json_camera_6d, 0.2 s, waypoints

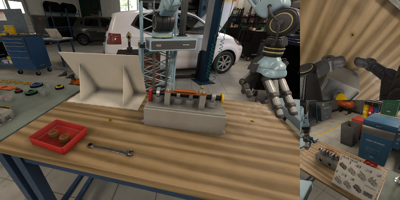R 425 -4 598, -1 87 49, 26 48 -84, 17, tips 0 -21 158, 30 125 157, 0 19 160, -30 124 157. Base. Camera 394, 0 -88 -47
{"arm": {"position": [0.425, -0.004, 0.598], "rotation": [0.965, -0.121, 0.234, 0.263, 0.476, -0.839], "gripper": 0.017, "thumb": [0.000, -0.021, 0.158], "index": [0.030, 0.125, 0.157], "middle": [0.000, 0.019, 0.160], "ring": [-0.030, 0.124, 0.157]}, "base": [0.000, 0.000, 0.000]}

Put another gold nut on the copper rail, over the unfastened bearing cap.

{"arm": {"position": [0.444, 0.012, 0.609], "rotation": [0.936, -0.166, 0.311, 0.353, 0.456, -0.817], "gripper": 0.018, "thumb": [0.000, -0.022, 0.158], "index": [0.030, 0.125, 0.157], "middle": [0.000, 0.019, 0.160], "ring": [-0.030, 0.124, 0.157]}, "base": [0.000, 0.000, 0.000]}
